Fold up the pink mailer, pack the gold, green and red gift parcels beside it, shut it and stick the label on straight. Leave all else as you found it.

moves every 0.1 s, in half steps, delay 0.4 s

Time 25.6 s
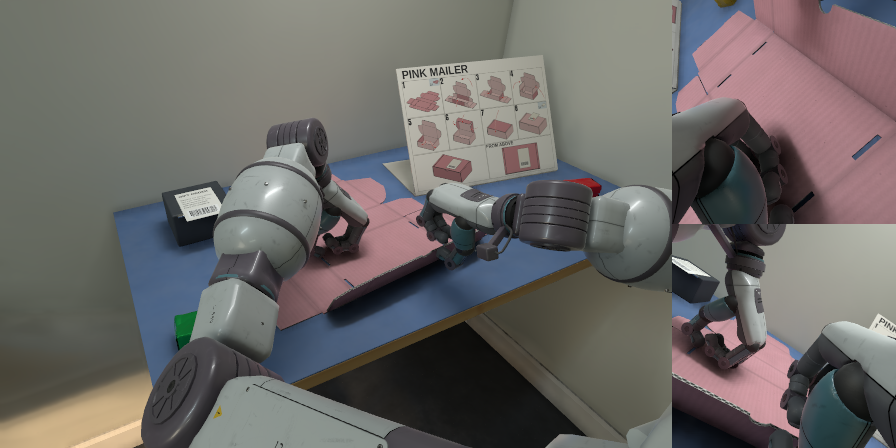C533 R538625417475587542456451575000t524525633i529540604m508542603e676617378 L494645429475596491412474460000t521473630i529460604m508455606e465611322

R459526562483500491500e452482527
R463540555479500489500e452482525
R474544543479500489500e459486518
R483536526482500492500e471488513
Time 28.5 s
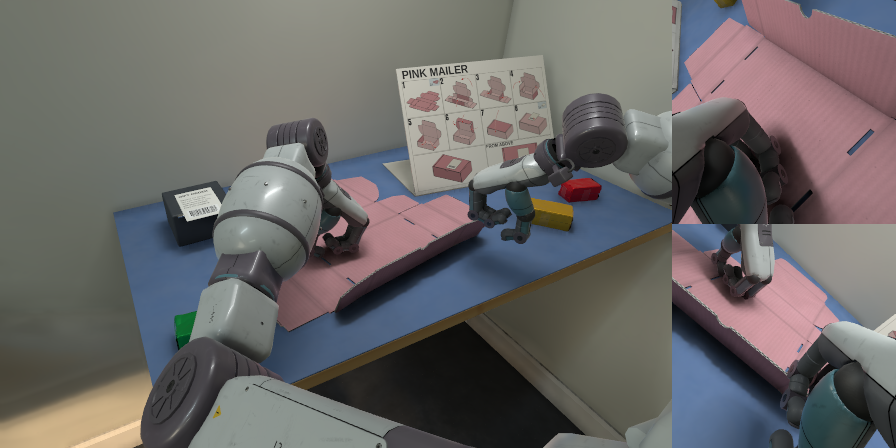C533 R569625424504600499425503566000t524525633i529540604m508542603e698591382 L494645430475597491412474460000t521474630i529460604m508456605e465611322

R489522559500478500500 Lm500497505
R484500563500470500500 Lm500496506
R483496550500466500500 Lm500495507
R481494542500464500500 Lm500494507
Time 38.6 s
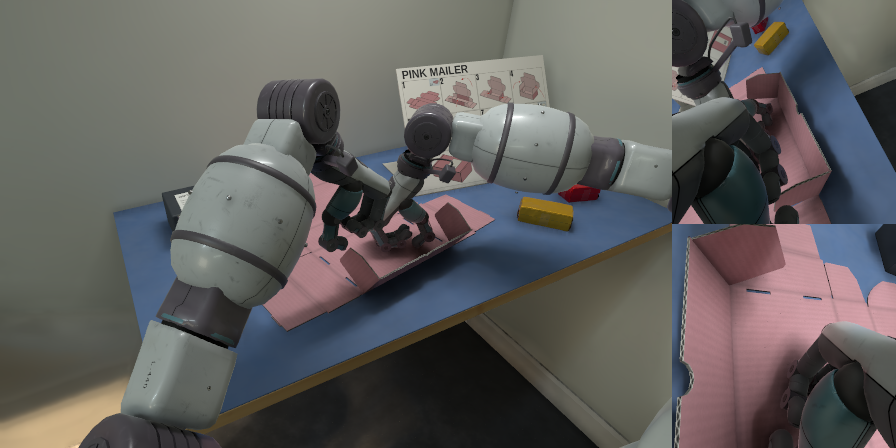C533 R529643434534594503406534496000t524525633i529540603m508542603e640587398 L504615400489599491425486436000t524475633i529460603m508458603e453613302

Rm497502508 L428524560517492498500
Rm497503510 L426524562517492498500
Rm497505510 L428524560517492498500
L429530559516494497500
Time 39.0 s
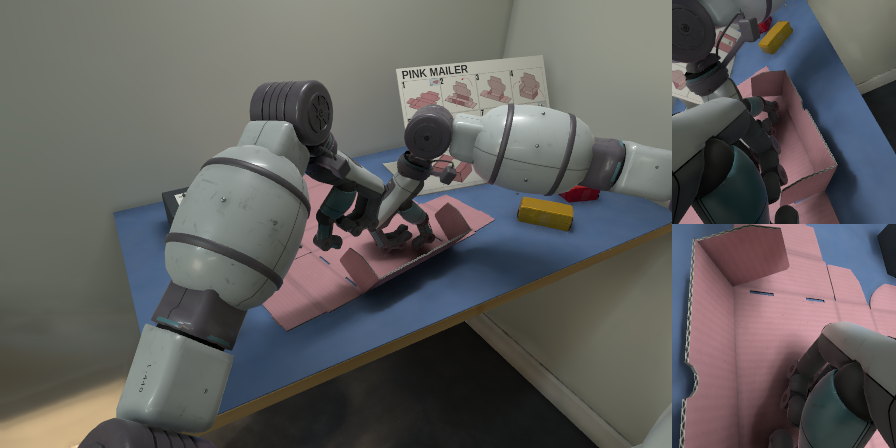C533 R529643433534594504406534495000t524525633i529540603m510542599e640588398 L498616405490599496426490434000t524475633i529460603m508458603e452614300

Rm499507504 L432548556507496493500
Rm501507501 L432562553499498487500
Rm502507501 L434572552494498484500
Rm502506501 L444570543492498488500
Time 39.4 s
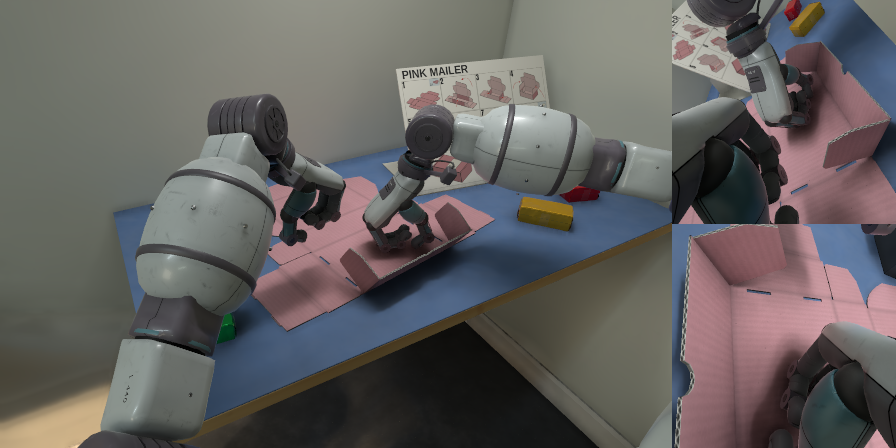C533 R529643434533594504406533496000t524525633i529540603m507540605e641588398 L485620416492600505429498430000t524475633i529460603m508458603e451614299

Rm502506502 L467558530495500494500
Rm502505505 L485548516
Rm501503508 L494542508500500500500
Rm499503509 L500534506
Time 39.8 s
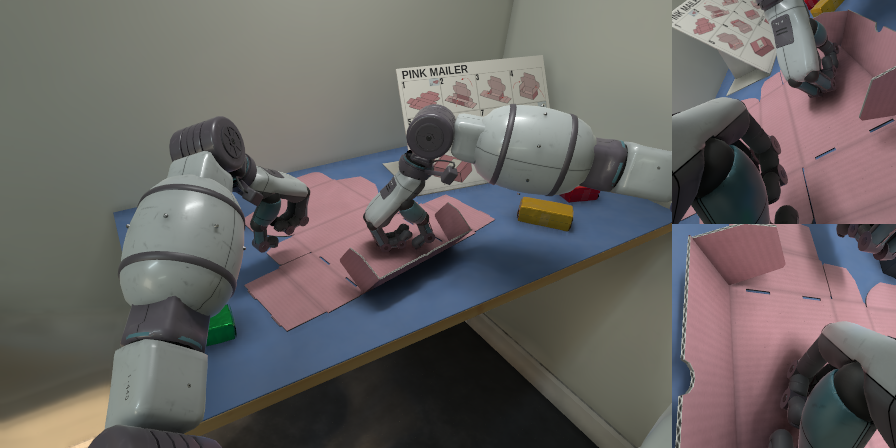C533 R529643434533595504406533496000t524525633i529540603m507543602e641588398 L471631426500600506430505428000t524475633i529460603m508458603e454615303

Rm497503509 L507520510
Rm497503508 L511510515
Rm497504506 L511508515
Rm498505503 L511508515
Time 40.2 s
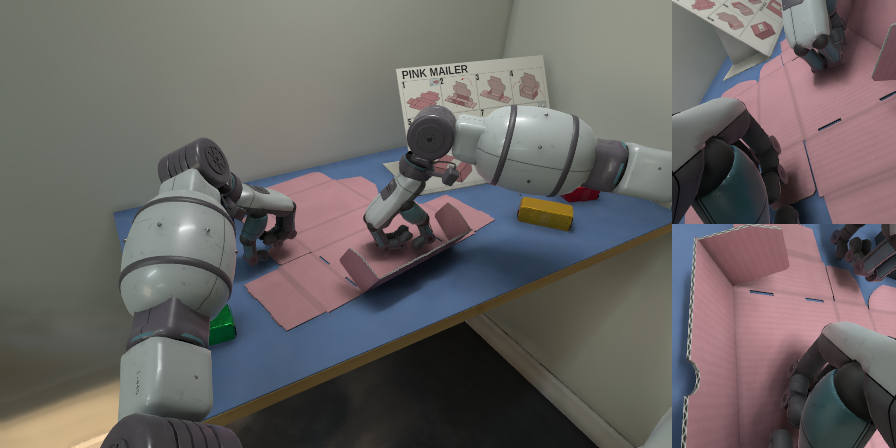C533 R529643433532595504406532495000t524525633i529540603m510543601e641588398 L467641429504600504430505428000t524475633i529460603m508458603e456616305

Rm499505500 L509508513
Rm500505500 L508508512
Rm501505500 L507510510
Rm502505501
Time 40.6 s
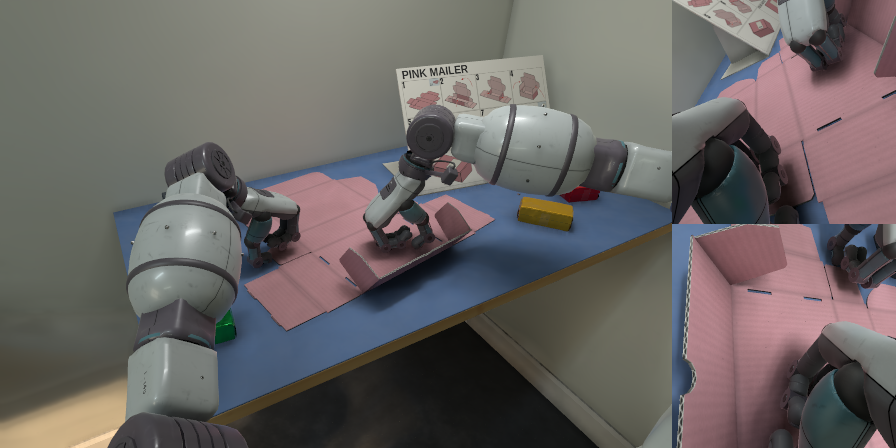C533 R529643434532595504406533496000t524525633i529540603m507541606e641588398 L469643431503600504430505428000t524475633i529460603m508458603e458617306

Rm502505503
Rm502504507
Rm501503509 L505506509
Rm499504510 L507500510
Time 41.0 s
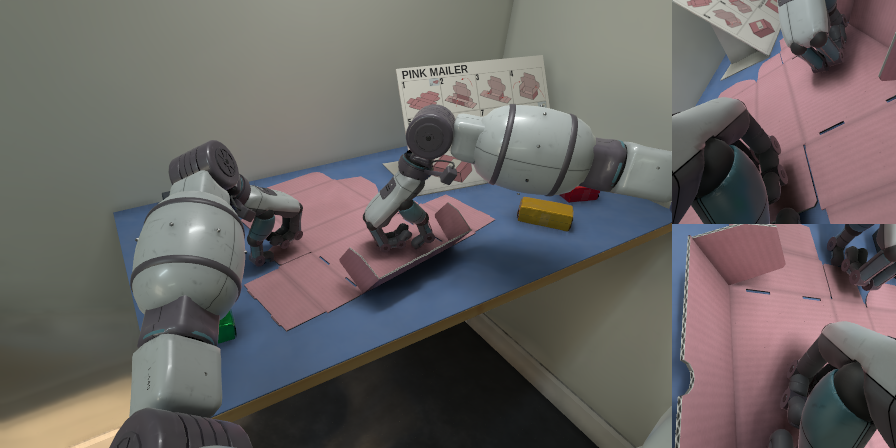C533 R529643434533594504406533496000t524525633i529540603m507543601e641588398 L470642431503600504431505428000t524477634i529460603m508458603e458617307

Rm497504510 L507492510
L507486510
Rm497506506 L508484509
Rm498507501 L509486510
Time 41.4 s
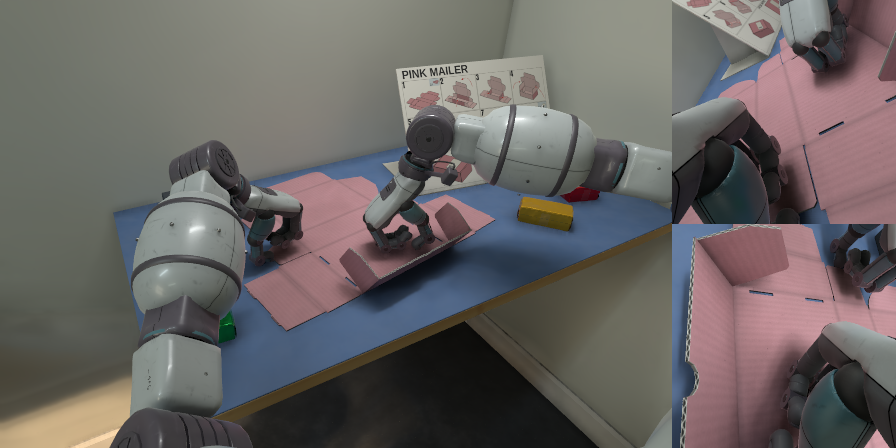C533 R529643433533594504406533495000t524525633i529540603m510542602e641588398 L470642432503600504430505428000t524477634i529460603m508458603e458617307

L509484510
Rm500506501 L511482512
Rm502506502 L513480515
L515480516
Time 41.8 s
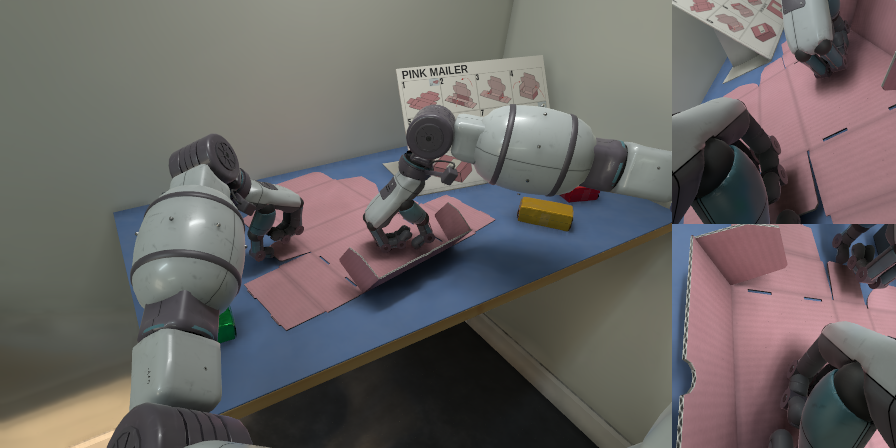C533 R529643434533594504406533496000t524525633i529540603m507541606e641588398 L470639432503600504430505429000t523478635i529460603m508458603e458616308

Rm502504506 L519480518
Rm501503509 L522480521
L517486519
Rm499504509 L509498513
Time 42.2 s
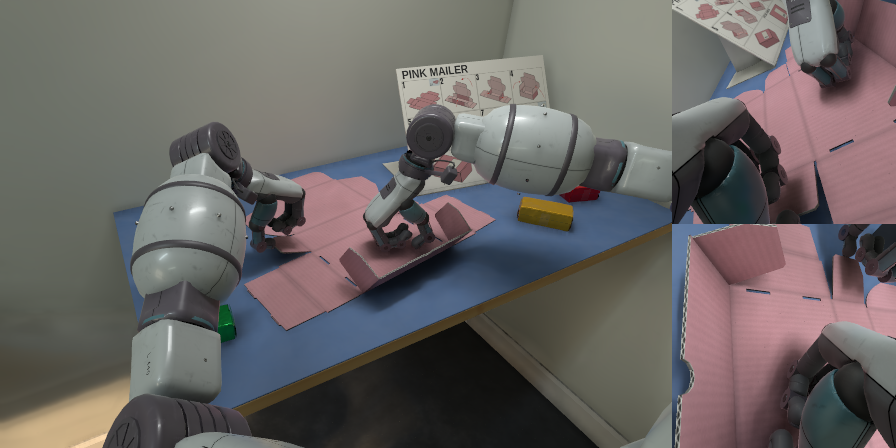C533 R529643434533594504406533496000t524525633i529540603m508543600e641588398 L472634433503600504430505428000t523478635i529460603m508458603e458613311

Rm498504508
Rm497504506 L501510507
Rm497505502
R506536500m498505500 L493516498500500497500
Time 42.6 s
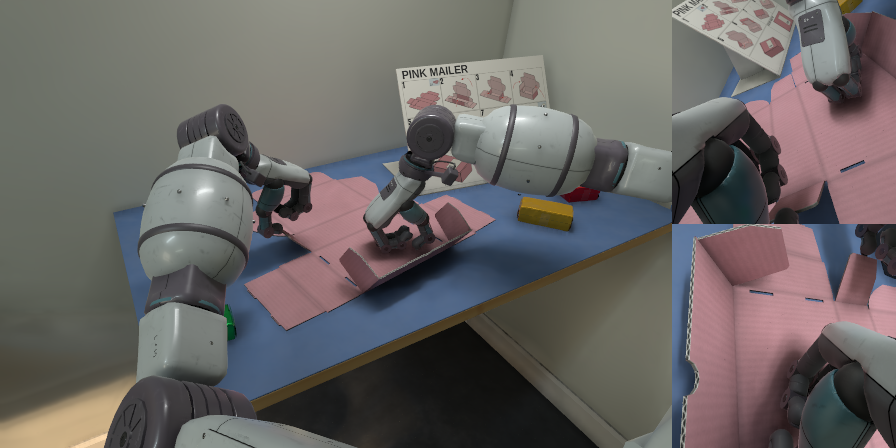C533 R529643433533594504406533496000t524525633i529540603m510542603e641588398 L475629435503600504430505428000t523476633i529460603m508458603e459612313

R506532497m499505500 L474526486
R506530497m500505500 L460544477503500494500
Rm502505501 L459560475510500491500
Rm503504503 L475558485512500489500
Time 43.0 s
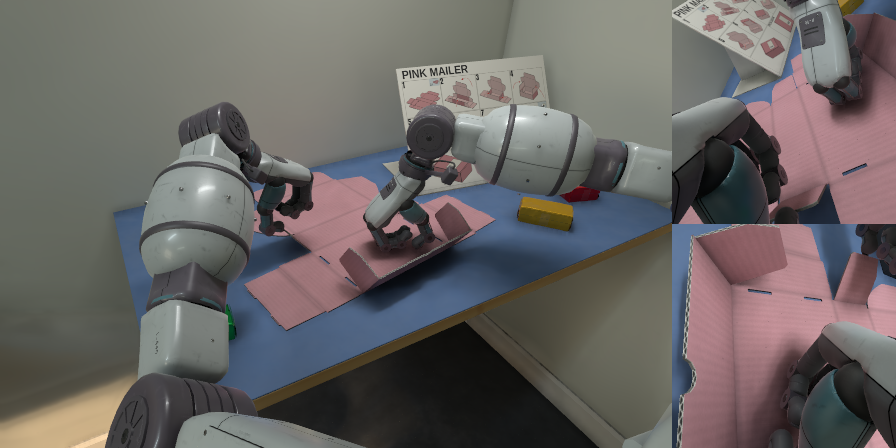C533 R529643434533594504406533496000t524525633i529540603m507541605e641588398 L475628436503600504430505428000t524476633i529460603m508458603e459612314

Rm502502506 L498536504509500489500
Rm501502508 L515506516511500488500
Rm500502508 L515486516518500481500
Rm499502508 L511470515525500474500
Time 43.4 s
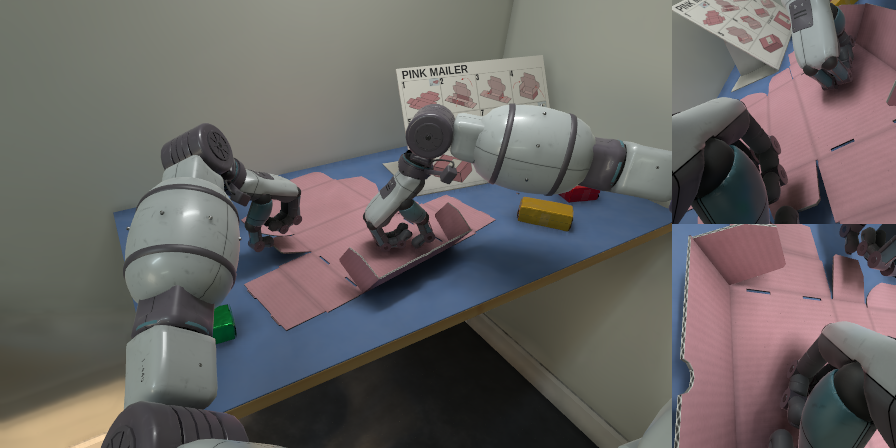C533 R529643434533594503406533496000t524525633i529540603m508544600e641588398 L468638431508599509431512429000t524475633i529460603m508458603e457618304

Rm497503506 L516466521527500473500
Rm497504503 L527464530527500473500
Rm497505500 L535464536524500476500
Rm499506500 L542468540518500481500
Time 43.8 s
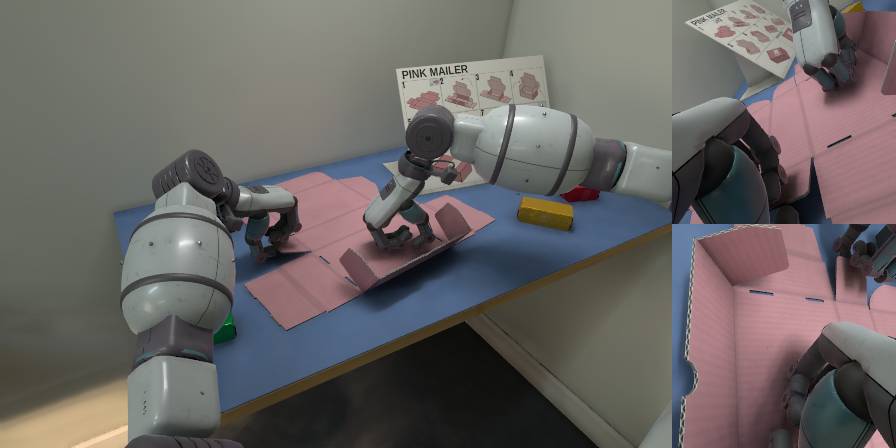C533 R529643433533594504406533495000t524525633i529540603m509542604e641588398 L471638433517597518432525431000t524475633i529460603m508458603e459621303

Rm500506500 L547478543510500491500
Rm502505501 L551494548501500499500
Rm502505503 L554512548494500505500
Rm502503507 L552530545488498511500
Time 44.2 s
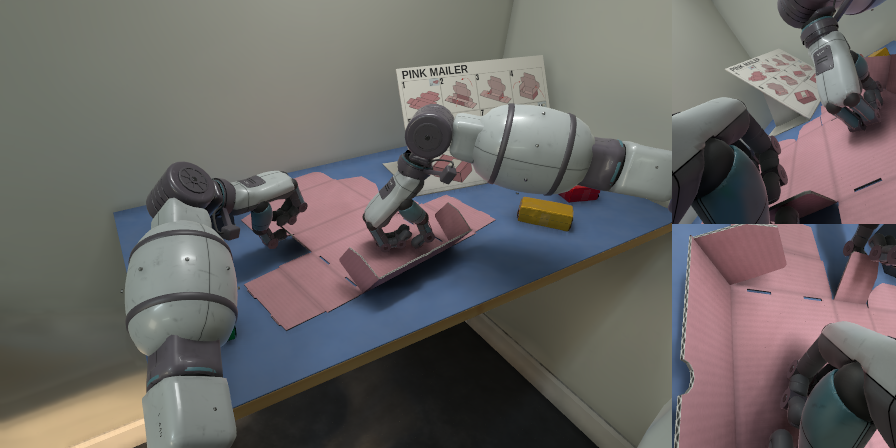C533 R529643434533594503406533496000t524525633i529540603m507541604e640588398 L477629438535587536439550438000t524475633i529460603m508458603e465627303

Rm502503509 L543544539482498516500
Rm501503509 L530548530482500519500
Rm499503509 L520544522485500516500
Rm497504507 L509518510487500512500
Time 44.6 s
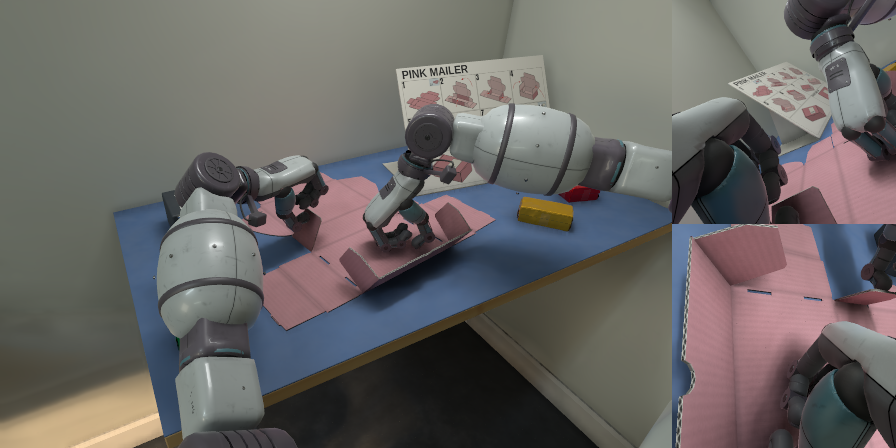C533 R529643434533594503406533496000t524525633i529540603m508543599e640588398 L488626447537585538441553439000t524475633i529460603m508458603e471627311

Rm497504504 L502468496488502511500
Rm497505500 L495430483489504512500
Rm498506500 L493422477488506511500
Rm499505500 L489440464488504511500
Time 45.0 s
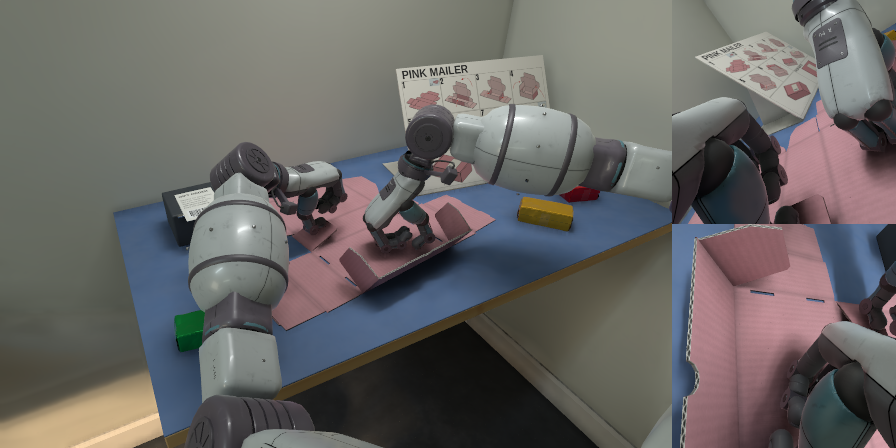C533 R529643434533594504406533495000t524525633i529540603m509541606e641588398 L495635453525593526435536433000t524475633i529460603m508458603e473623319

Rm501505500 L484472441488504511500
Rm502504502 L478498422488504511500
Rm503503505 L476506417490504509500
Rm502502508 L476506417488504508500
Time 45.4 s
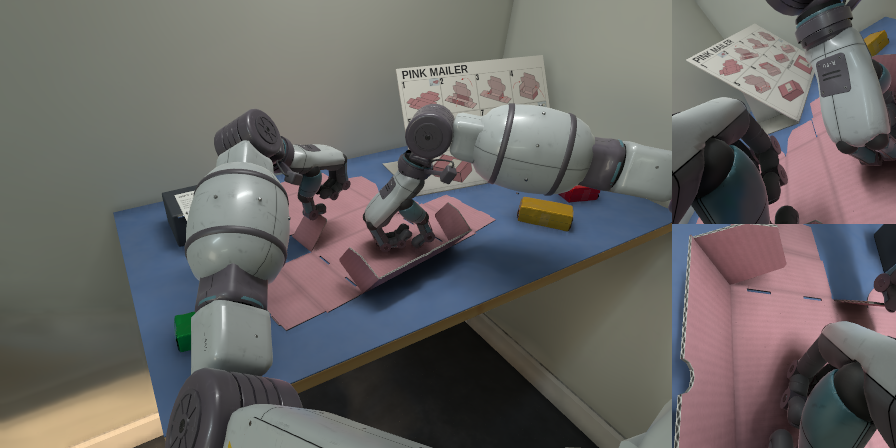C533 R529643434533594503406533496000t524525633i529540603m506542603e640588398 L494623449519596519431527433000t524475633i529460603m508458603e469616321

Rm502502508 L479508417487504509500
Rm500502508 L481508434488502508500
Rm498502506 L489506467
Rm497503504 L496506496497502500500
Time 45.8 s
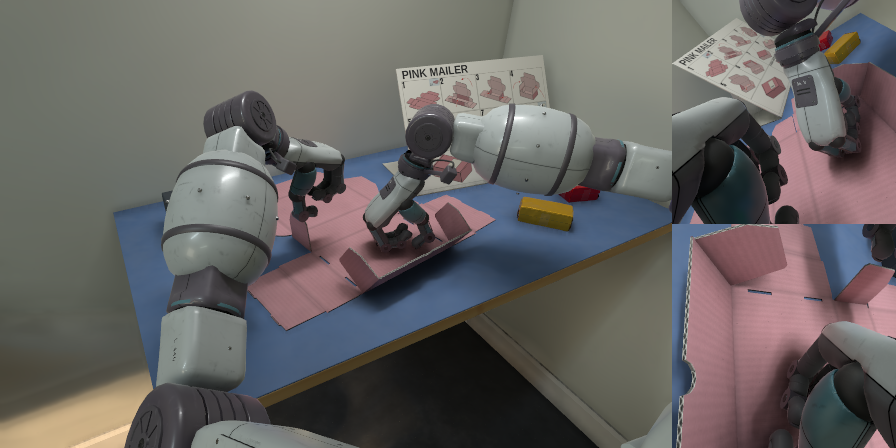C533 R529643434533594503406533496000t524525633i529540603m508543600e641588398 L491619433511599512428516433000t524475633i529460603m508458603e461616312

Rm497504500
Rm497505500
Rm498506500
Rm499506500 L496504498
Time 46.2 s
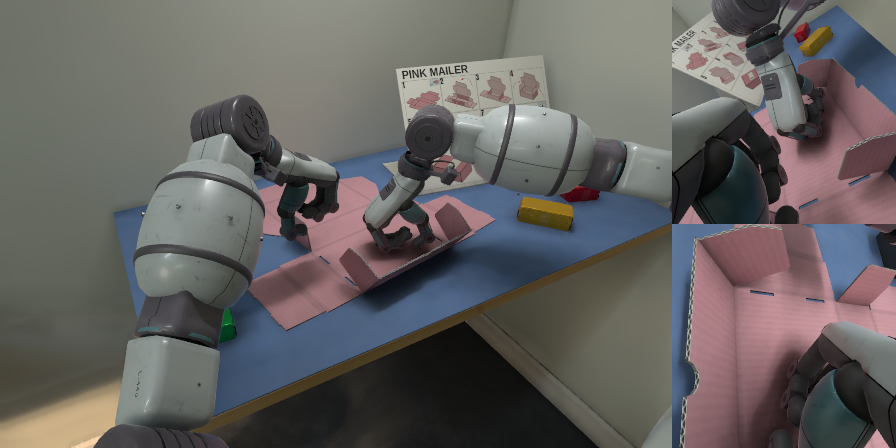C533 R529643434533594504406533495000t524525633i529540603m509541606e640588398 L487619419505600505426507433000t524475633i529460603m508458603e455616303

R507534496m501505502 L483510475e482498471
R507540496m503504505 L467516446499504501500
Rm503502508 L458520427
Rm502503509 L457524426497504500500
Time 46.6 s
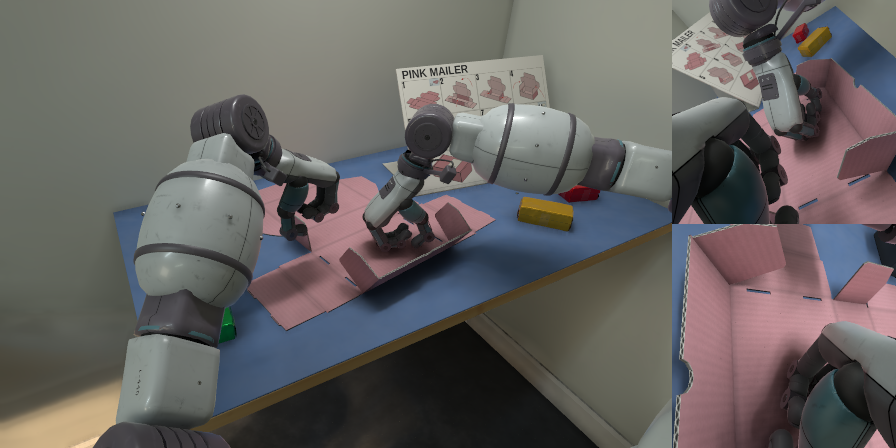C533 R529643434533594503406533496000t524525633i529540603m506543601e640588398 L487619419505600505426507433000t524475633i529460603m508458603e454616303

Rm501503509 L456534434497504500500
Rm499504509 L459542443497504500500
Rm498505507 L458560454
Rm497506504 L459576470
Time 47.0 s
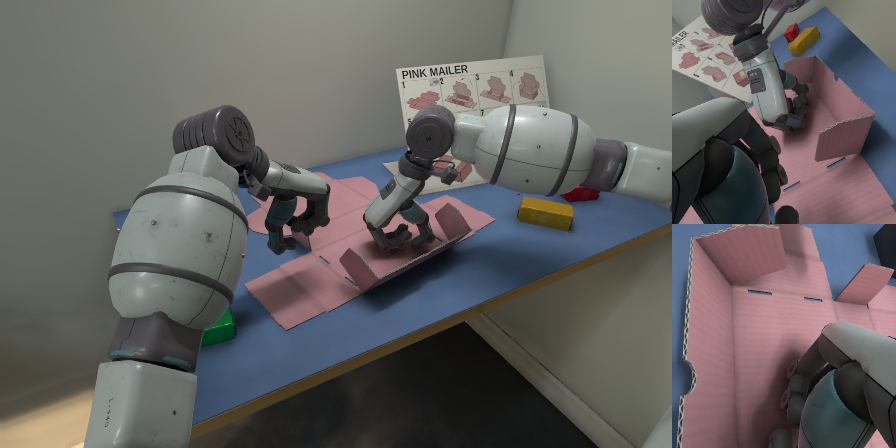C533 R529643434532595504406533496000t524525633i529540603m509542602e641588398 L481622406504600505424507435000t524475633i529460604m508458603e448616288

Rm497507501 L471572486
L486554496
Rm499507501 L496540504
L498536504
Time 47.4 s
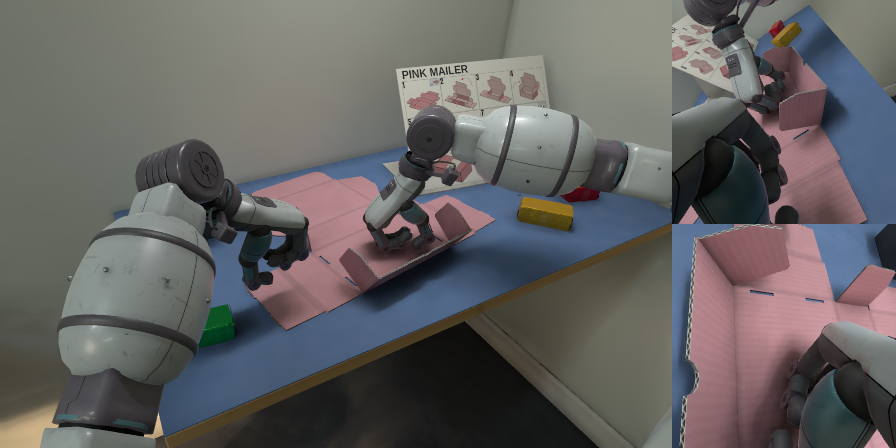C533 R529643434532595504406532495000t524525633i529540603m509541606e641588398 L473629395504600504423506436000t524475633i529460604m508458603e445618277

Rm501505504 L504524507
Rm502503507 L508510512
Rm502503509 L511510515
Rm502503509 L511510515
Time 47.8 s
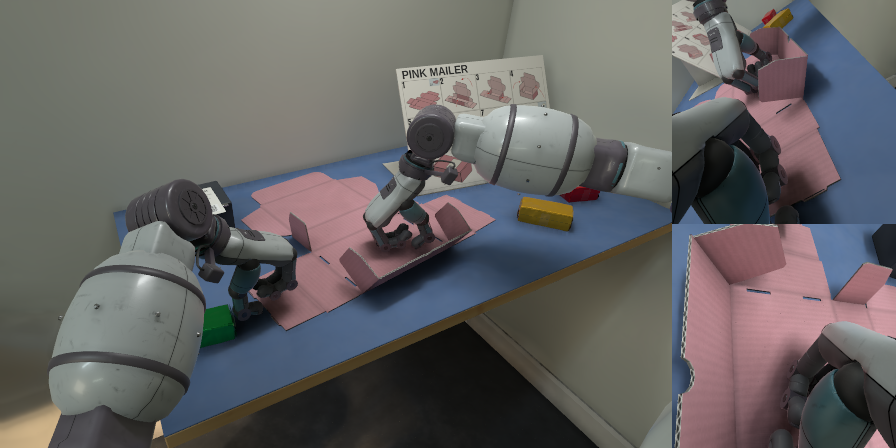C533 R529643434532595504405532496000t524525633i529540603m506543601e641588398 L470641392505600504423506436000t524475633i529460604m508458603e446621271

Rm501503508 L511510515
Rm500503506 L513510515
Rm498504503
Rm497505500
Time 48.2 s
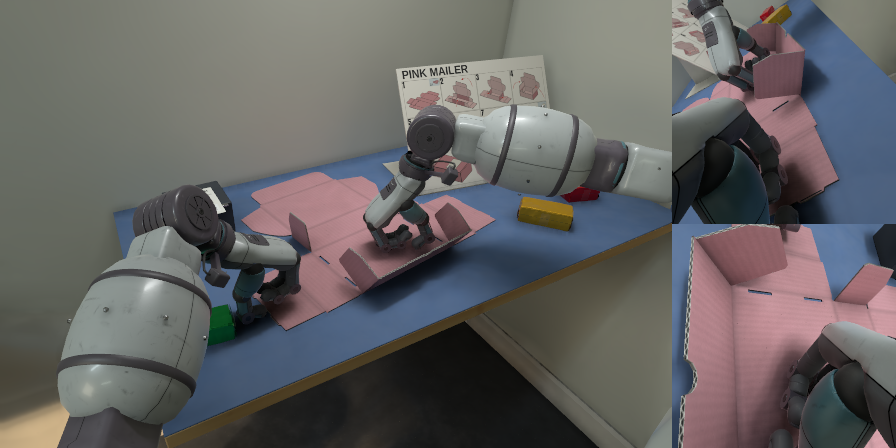C533 R529643434532595504405532496000t524525633i529540603m509542602e641588398 L471643393504600504423505436000t524475633i529460604m508458603e447622272

Rm497506500
Rm497506501
Rm498506503 L507510510
Rm499506505 L508504512
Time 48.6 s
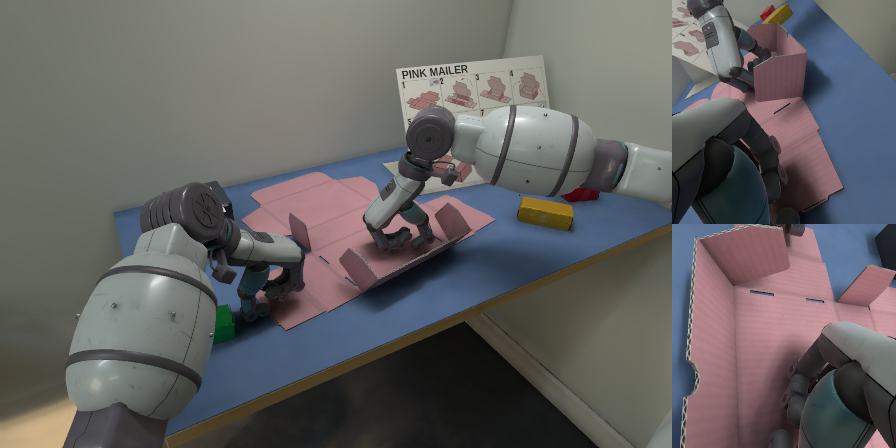C533 R529643433533594504406533495000t524525633i529540603m510541605e641588398 L473642394504600504423505436000t524477634i529460604m508458603e447622274

Rm501505508 L511498512
Rm502504510 L511492512
Rm502504510 L511486512
Rm502505510 L511482512
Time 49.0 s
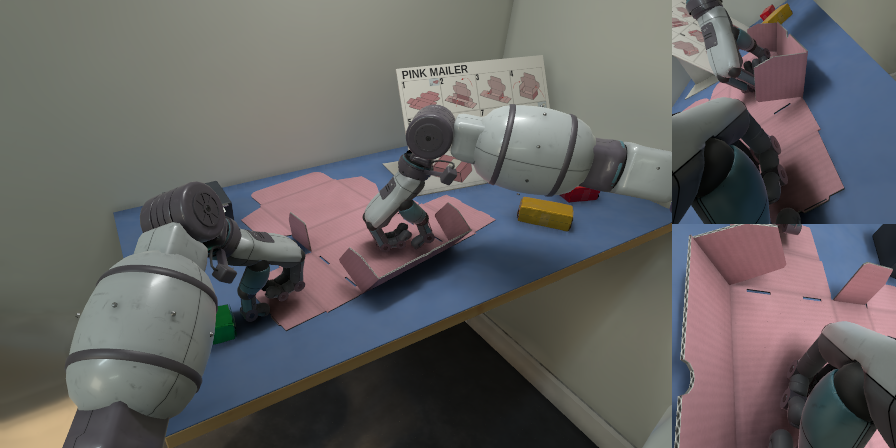C533 R529643434532595504406533496000t524525633i529540603m506543600e641588398 L473642395504600503423505436000t525478634i529460604m508458603e447622274

L511482512
Rm500506505 L512482513
Rm498507501 L515482516
Rm497507501 L517480519
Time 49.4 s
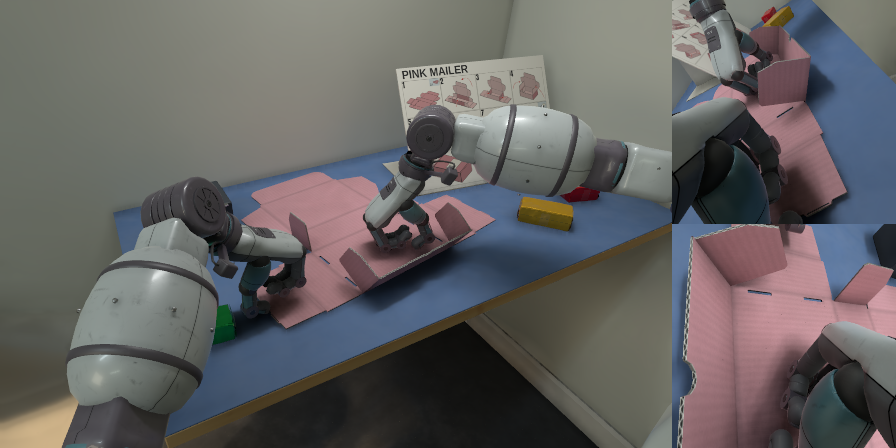C533 R529643434532595504406532496000t524525633i529540603m509541604e641588398 L473640395504600504423505436000t525480636i529460604m508458603e447621275

Rm497507501 L522478521
Rm497506503 L526478522
Rm498505505 L527480524
Rm499504508 L520490519
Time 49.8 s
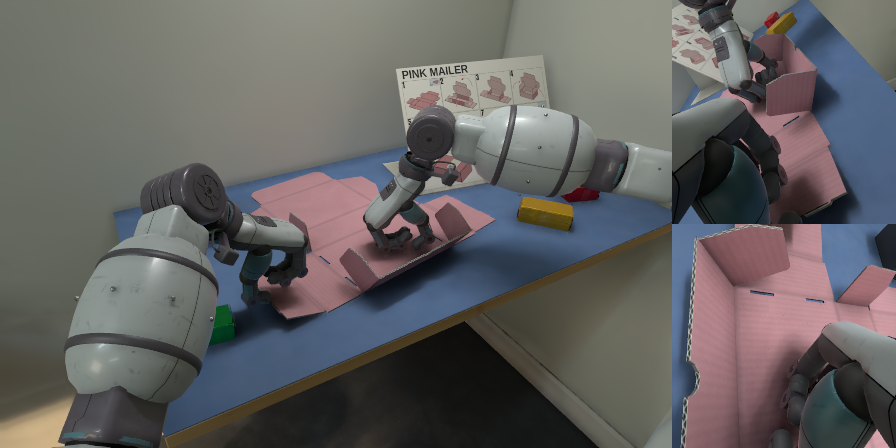C533 R529643433532594504406533495000t524525633i529540603m510542604e641588398 L474635396504600504423505436000t525480636i529460604m508458603e447620277

Rm500504509
Rm502503509
Rm502503509
Rm502503507 L500510506
